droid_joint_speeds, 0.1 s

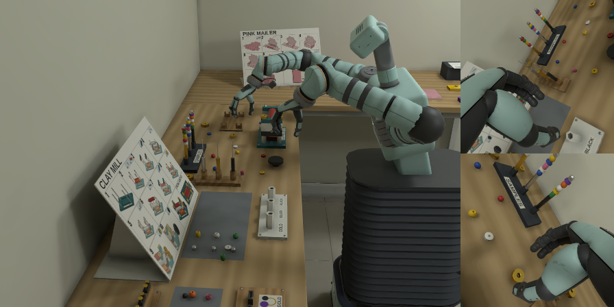R joints 103 59 -67 98 98 -81 64, 620 -93 108, 0 0 -100, 91 42 0, 46, tips 13 10 104, 20 68 105, 5 69 105. L joints 82 120 -40 114 144 -80 24, 452 360 228, 0 0 -100, -91 43 0, 40, tips 12 -13 104, 20 -66 105, 5 -66 105. Torso joints 127. Base. Camera 468 1680 783, 10 -90 -43, -99 -10 -2

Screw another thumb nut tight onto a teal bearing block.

[-0.38, -0.15, 0.21, -0.59, 0.19, 0.42, -1.45, 0.43, 0.000, 0.000, 0.000, 0.000, 0.000, 0.000, 0.000, 0.000, 0.000, 0.00, 0.00, 0.00, 0.00, 0.00, 0.00, 0.00, 0.51, 0.000, 0.000, 0.000, 0.000, 0.000, 0.000, 0.000, 0.000, 0.000, 0.000, 0.000, 0.000, 0.00]
